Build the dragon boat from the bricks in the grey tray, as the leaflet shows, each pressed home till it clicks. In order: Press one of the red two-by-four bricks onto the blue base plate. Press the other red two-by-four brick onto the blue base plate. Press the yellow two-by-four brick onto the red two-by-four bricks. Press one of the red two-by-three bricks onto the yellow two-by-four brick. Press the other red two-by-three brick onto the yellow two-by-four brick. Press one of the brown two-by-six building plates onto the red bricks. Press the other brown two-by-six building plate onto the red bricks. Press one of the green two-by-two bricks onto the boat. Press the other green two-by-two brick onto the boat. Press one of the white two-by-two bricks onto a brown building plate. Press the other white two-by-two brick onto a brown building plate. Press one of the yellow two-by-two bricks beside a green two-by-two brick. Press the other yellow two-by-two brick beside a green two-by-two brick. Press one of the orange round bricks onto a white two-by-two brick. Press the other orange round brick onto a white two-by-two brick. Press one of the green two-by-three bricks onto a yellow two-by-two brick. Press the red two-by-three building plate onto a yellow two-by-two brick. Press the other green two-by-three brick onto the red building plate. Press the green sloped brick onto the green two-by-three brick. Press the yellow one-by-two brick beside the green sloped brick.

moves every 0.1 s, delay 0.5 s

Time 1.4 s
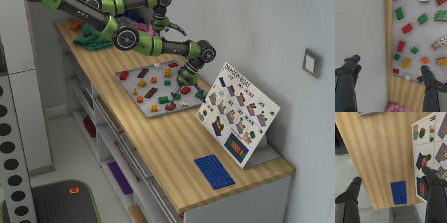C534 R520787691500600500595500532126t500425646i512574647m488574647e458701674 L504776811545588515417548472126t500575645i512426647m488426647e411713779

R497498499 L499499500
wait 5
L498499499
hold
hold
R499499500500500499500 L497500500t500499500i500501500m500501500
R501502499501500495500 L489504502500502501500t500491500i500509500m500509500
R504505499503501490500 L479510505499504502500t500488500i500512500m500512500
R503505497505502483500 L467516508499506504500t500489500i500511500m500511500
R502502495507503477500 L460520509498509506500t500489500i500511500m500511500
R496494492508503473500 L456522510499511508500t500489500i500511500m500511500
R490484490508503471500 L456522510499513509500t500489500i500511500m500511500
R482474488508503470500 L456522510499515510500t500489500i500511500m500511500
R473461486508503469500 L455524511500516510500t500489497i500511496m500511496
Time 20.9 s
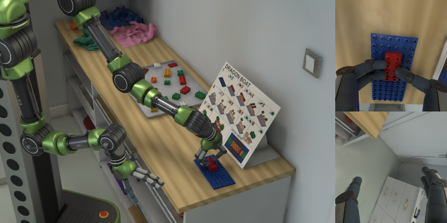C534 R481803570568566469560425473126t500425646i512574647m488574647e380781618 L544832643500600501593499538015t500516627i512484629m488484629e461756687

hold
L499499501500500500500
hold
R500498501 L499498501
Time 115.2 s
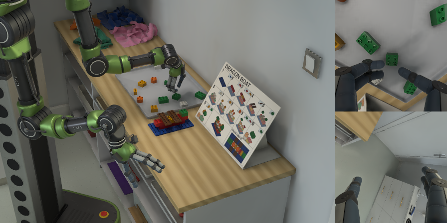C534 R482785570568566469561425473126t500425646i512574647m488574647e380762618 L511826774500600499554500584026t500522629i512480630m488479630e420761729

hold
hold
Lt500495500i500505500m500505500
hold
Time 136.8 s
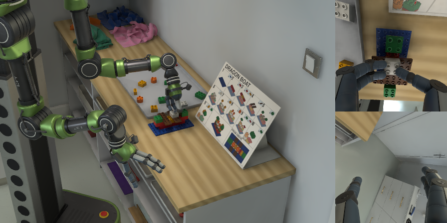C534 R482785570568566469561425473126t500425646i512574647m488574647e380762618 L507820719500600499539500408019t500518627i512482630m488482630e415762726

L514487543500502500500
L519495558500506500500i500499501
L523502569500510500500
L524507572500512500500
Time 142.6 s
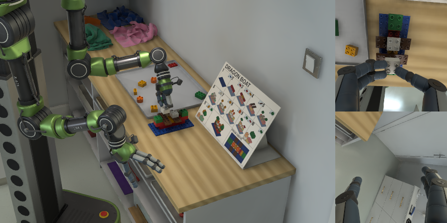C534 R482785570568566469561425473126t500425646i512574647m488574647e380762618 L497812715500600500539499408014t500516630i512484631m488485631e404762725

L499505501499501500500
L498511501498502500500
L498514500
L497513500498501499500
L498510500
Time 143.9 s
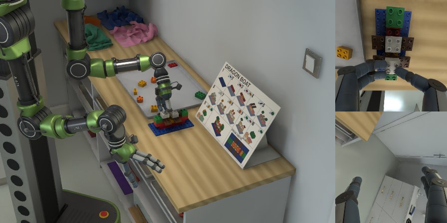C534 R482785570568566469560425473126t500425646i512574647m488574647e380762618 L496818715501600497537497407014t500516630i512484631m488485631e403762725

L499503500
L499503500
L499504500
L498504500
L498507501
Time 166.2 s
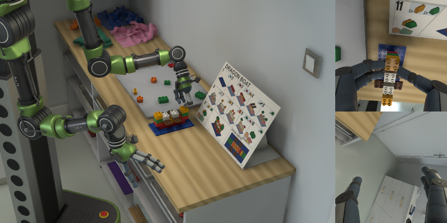C534 R482785570568566469560425473126t500425646i512574647m488574647e380762618 L518813724500600500543499410024t500521629i512480630m488479631e425761728

L468504577500475501500
L467506580500473501500
L466506581501472500500
L466506581501472500500
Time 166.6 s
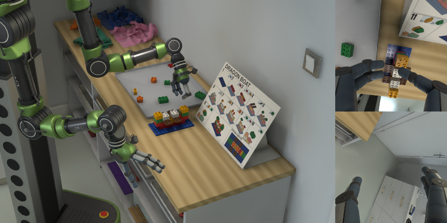C534 R482785570568566469560425473126t500425646i512574647m488574647e380762618 L514807736501600499553499415026t500522629i512479631m488479631e421761729

L466506581501472500500
L466506582501472501500
L466507582501473501500
L466507581501474501500
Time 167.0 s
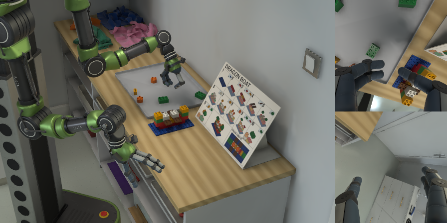C534 R482785570568566469560425473126t500425646i512574647m488574647e380762618 L503809761500600498575499434026t500522629i512479631m488479631e416762729

L468508578501476501500
L472511567501480500500
L477516554501485500500
L484521535501490500500
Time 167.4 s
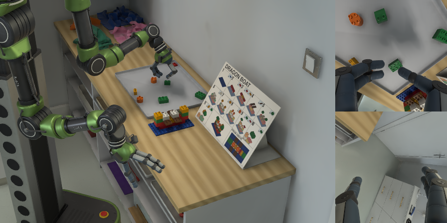C534 R482785570568566469560425473126t500425646i512574647m488574647e380762618 L493811787501600498592499460026t500522629i512479631m488479631e417762733

L491522520
L496517508
hold
hold
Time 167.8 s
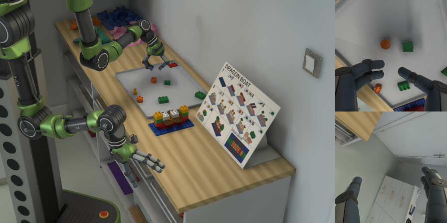C534 R482785570568566469560425473126t500425646i512574647m488574647e380762618 L483815809501600498598499483026t500522629i512479631m488479631e419760741

L499500500501500500500
hold
hold
L499504500
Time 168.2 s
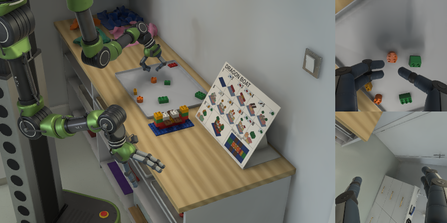C534 R482785570568566469561425473126t500425646i512574647m488574647e380762618 L481821814500600499599499487026t500522629i512479631m488479631e420760743

L500510500
L500519500
L500525499
L500526499
L499522499
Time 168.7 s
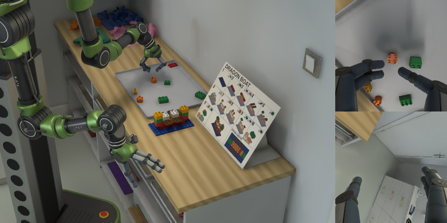C534 R482785570568566469561425473126t500425646i512574647m488574647e380762618 L481821815500600500599500487026t500522629i512479631m488479631e420760743

L499514500
hold
hold
hold
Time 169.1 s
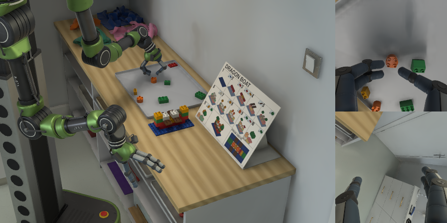C534 R482785570568566469561425473126t500425646i512574647m488574647e380762618 L481828815500600499599500487026t500522629i512479631m488479631e420760744

hold
Lt500495500i500505500m500505500
hold
Lt500495500i500505500m500505500
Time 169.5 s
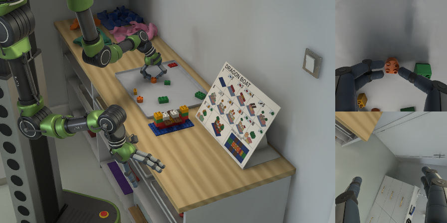C534 R482785570568566469561425473126t500425646i512574647m488574647e380762618 L481832815500600500599500487026t500522629i512479631m488479631e421760744

Lt500495500i500505500m500505500
Lt500495500i500505500m500505500
Lt500499500i500501500m500501500
L499499499t500498498i500502498m500502498
Lt500496496i500503497m500503497
Lt500494496i500504497m500504497
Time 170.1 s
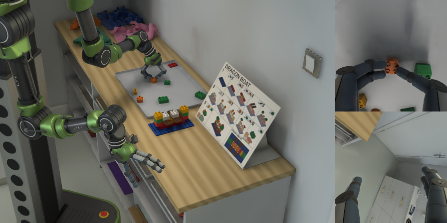C534 R482785570568566469561425473126t500425646i512574647m488574647e380762618 L481832815500600500599500487016t500517629i512484631m488484631e421760744

Li500504498m500504498
hold
L499499500
hold
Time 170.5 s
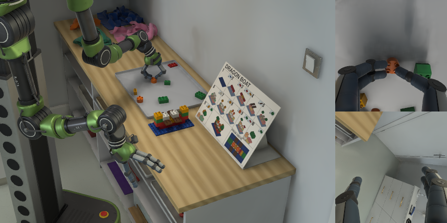C534 R482785570568566469560425473126t500425646i512574647m488574647e380762618 L481832815500600500599500487015t500516630i512485631m488485631e421760744

hold
L499488499
L499476497500501500500
L501465488500503500500
L503461475500505500500
L506464455500509500500
L508470436500514500500
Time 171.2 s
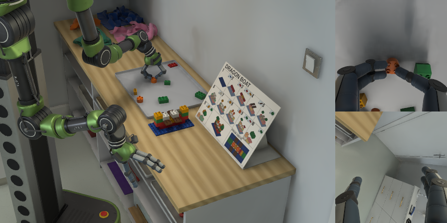C534 R482785570568566469561425473126t500425646i512574647m488574647e380762618 L481831815500600500599500487015t500516629i512485630m488485630e421760744

L510476422500519500500
L511479414499522500500
L512481410499524500500
L512482409499526500500
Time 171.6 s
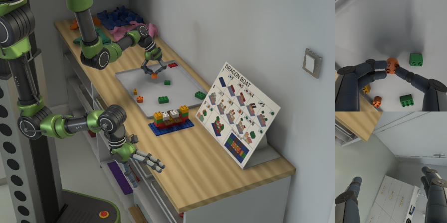C534 R482785570568566469561425473126t500425646i512574647m488574647e380762618 L482821810500600500599500484015t500516629i512485630m488485630e419760741

L513482409499528500500
L513482409499529500500
L513482409499530500500
L512483409499531500500
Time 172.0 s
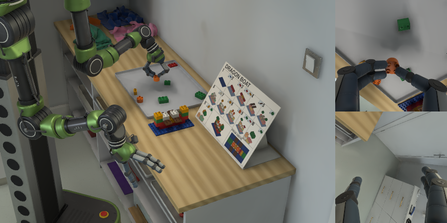C534 R482785570568566469561425473126t500425646i512574647m488574647e380762618 L487813782500600500592500461015t500516629i512485630m488485630e411762727

L512483411499531499500
L511485414498529500500
L510492426498525500500
L508500440498520500500
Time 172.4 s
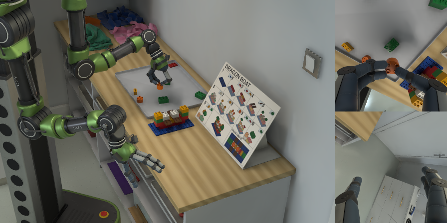C534 R482785570568566469560425473126t500425646i512574647m488574647e380762618 L491807753500600501576501435015t500516629i512485630m488485630e404762722

L506511460498514500500
L503517477
L501515489
L500509496
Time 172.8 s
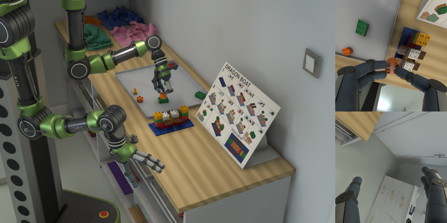C534 R482785570568566469560425473126t500425646i512574647m488574647e380762618 L495802726500600501551501414015t500516629i512485630m488485630e403762724

hold
hold
hold
L499506500501501500500
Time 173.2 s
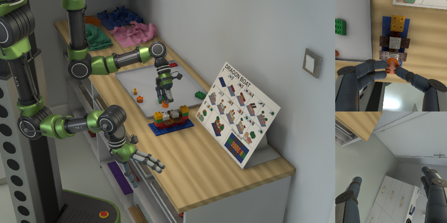C534 R482785570568566469561425473126t500425646i512574647m488574647e380762618 L497806715500600500540500408015t500516629i512485630m488485630e405762725

L499512500501501501500
L499515499
L498514499501500501500
L498510499
L498506500
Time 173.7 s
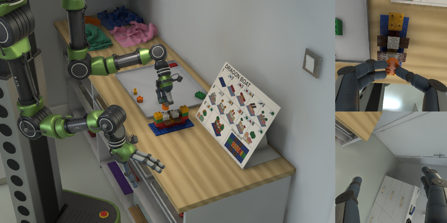C534 R482785570568566469560425473126t500425646i512574647m488574647e380762618 L497807715500600499540499408015t500516629i512485630m488485630e405762725

hold
hold
hold
hold
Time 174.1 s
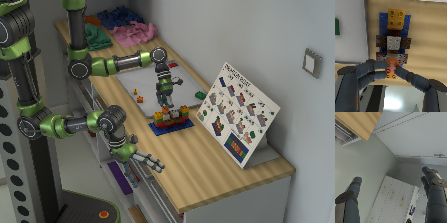C534 R482785570568566469561425473126t500425646i512574647m488574647e380762618 L497812715499600500539501408015t500516629i512485630m488485630e405762725

hold
L499501500
L499502500500499500500
L499503500
L499503500
L498504500
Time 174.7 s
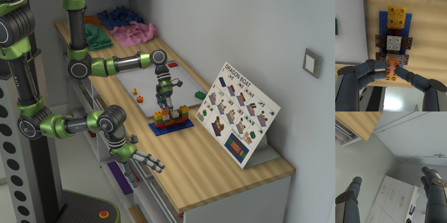C534 R482785570568566469560425473126t500425646i512574647m488574647e380762618 L497813715498600501540501408015t500516629i512485630m488485630e405762725

L498504500
L498507500
L498510501
L497511501500500501500
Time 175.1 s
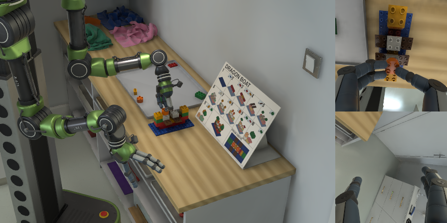C534 R482785570568566469560425473126t500425646i512574647m488574647e380762618 L497814715498600501540501408015t500516629i512485630m488485630e405762725

L497511501
L497510501
hold
hold
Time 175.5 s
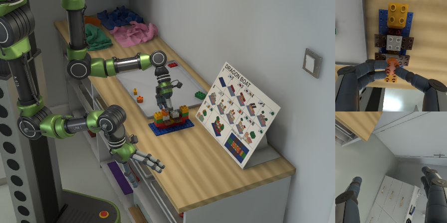C534 R482785570568566469560425473126t500425646i512574647m488574647e380762618 L497815715499600501540501408015t500516629i512484630m488485630e404762725

L499504501t500496499i500504499m500504499
L500499501500500500500t500499500i500502500m500502500
L500496501t500501500i500499500m500499500
L500494501t500502500i500498500m500498500
L500492500t500504500i500496500m500496500
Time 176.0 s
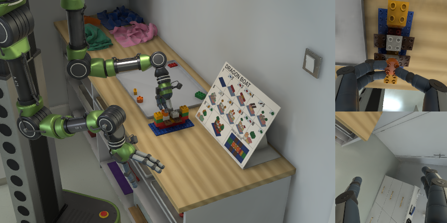C534 R481785570568566469560425473126t500425646i512574647m488574647e380762618 L497816714499600501540501408015t500516627i512484630m488484630e404762725

L499489500i500496500m500496500
L498482501t500503501
L496477505500499500500t500502501
L490476516500496500500t500502501
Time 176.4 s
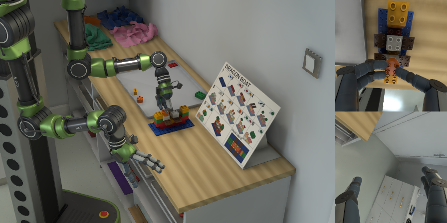C534 R482785570568566469561425473126t500425646i512574647m488574647e381762618 L497815715499600501540501408016t500517627i512483630m488483630e404762725

L482481529500493500500t500502501
L471491547500489500500
L462501562500486500500m500499501
L456508572500482500500
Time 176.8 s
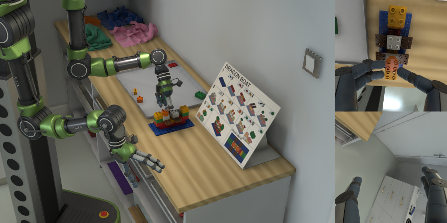C534 R482785570568566469560425473126t500425646i512574647m488574647e380762618 L497811715499600501540501409024t500520628i512479630m488480630e404762725

L453511576500480499500
L453513578500477499500
L453514576501476500500
L458518567501477500500
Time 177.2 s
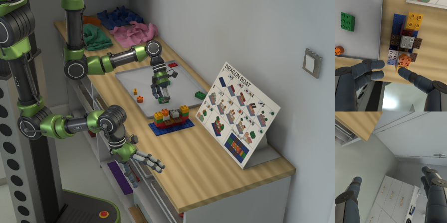C534 R482785570568566469561425473126t500425646i512574647m488574647e380762618 L491806725499600500548501412026t500522629i512479630m488479630e400762724

L465522555501481501500
L476525538501487500500
L486526522501492501500
L493519510
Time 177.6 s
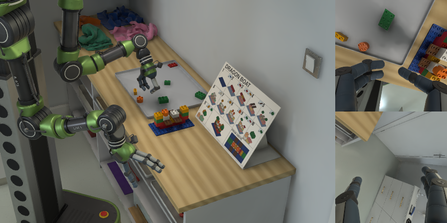C534 R482785570568566469560425473126t500425646i512574647m488574647e380762618 L475810752501600498569499427026t500522629i512479630m488479631e394760713

L497511504
L499504502501499500500
L499501501
hold
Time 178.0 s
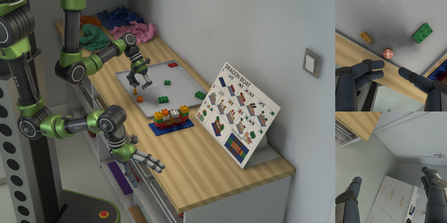C534 R482785570568566469560425473126t500425646i512574647m488574647e380762618 L466818766501600499580499441026t500522629i512479630m488479631e398760710

hold
L500505500
L500511500
L501520501
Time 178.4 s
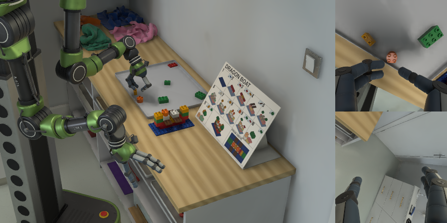C534 R482785570568566469560425473126t500425646i512574647m488574647e380762618 L465820767500600499581500442026t500522629i512479630m488479631e398760710

L501526501
L500527501
L500523501
L499514500
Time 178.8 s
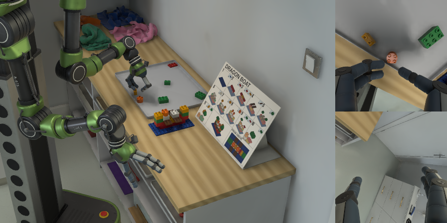C534 R482785570568566469560425473126t500425646i512574647m488574647e380762618 L465822767500600499582500442026t500522629i512479630m488479631e398760710

hold
L499502500
hold
hold
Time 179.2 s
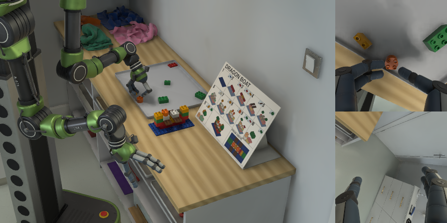C534 R482785570568566469561425473126t500425646i512574647m488574647e380762618 L465830767500600499582500442026t500522629i512479630m488479631e399760711

hold
Lt500496500i500505500m500505499
hold
Lt500495500m500505500
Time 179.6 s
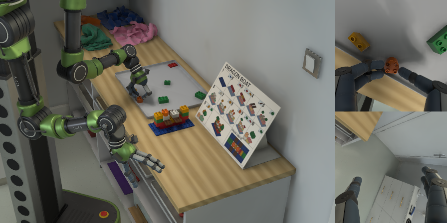C534 R482785570568566469560425473126t500425646i512574647m488574647e380762618 L465832767500600500582500442026t500522629i512479630m488479631e399760711

Lt500495500i500505500m500505500
Lt500496500i500505500m500505500
Lt500495500i500505500m500505500
Lt500499499i500501499m500501499
Lt500496497i500502498m500502498
Lt500494496i500504497m500504497
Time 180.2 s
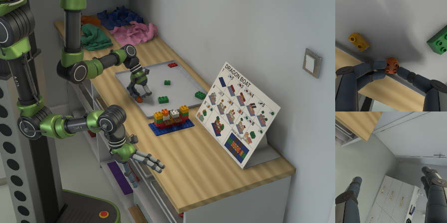C534 R482785570568566469560425473126t500425646i512574647m488574647e380762618 L465832767500600500582500442017t500518629i512484630m488483630e399760711

hold
hold
hold
L499489500
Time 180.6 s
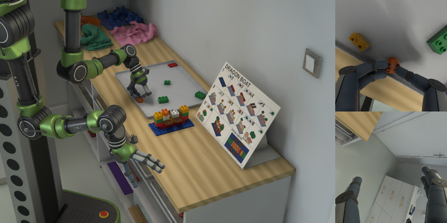C534 R482785570568566469560425473126t500425646i512574647m488574647e380762618 L465832767500600500582500442015t500517630i512485631m488485631e399760711

L501477499
L506465493500503500500
L512460485500506500500
L524461471500512500500
L535464459500516500500
L545469448500519500500
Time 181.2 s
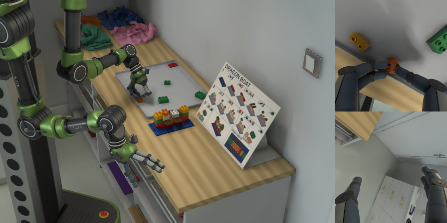C534 R482785570568566469560425473126t500425646i512574647m488574647e380762618 L465830767500600499582500442015t500516629i512485631m488485631e399760711

L550471441499521499500
L553473437499520499500
L554474436499519499500
L553475437499517499500
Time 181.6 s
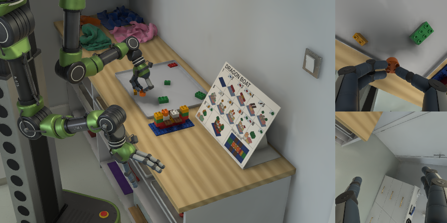C534 R482785570568566469560425473126t500425646i512574647m488574647e380762618 L472817760500600500575500434015t500516629i512485631m488485631e396760713

L551478439499515500500
L544486447498512500500
L535495458498509500500
L523507473499506499500
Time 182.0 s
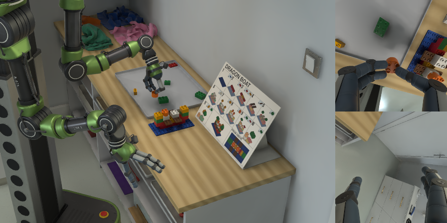C534 R482785570568566469560425473126t500425646i512574647m488574647e380762618 L489808741500600501559501419014t500516629i512485630m488485631e400762721

L512515484
L504514493
hold
hold
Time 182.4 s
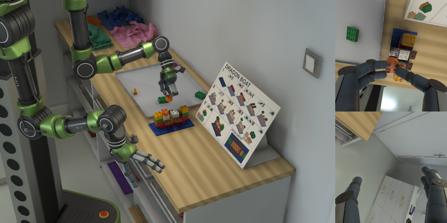C534 R482785570568566469561425473126t500425646i512574647m488574647e380762618 L504803724499600500546501411015t500516629i512485630m488485631e412762726

hold
hold
L500506500497500499500
L500511501496500498500
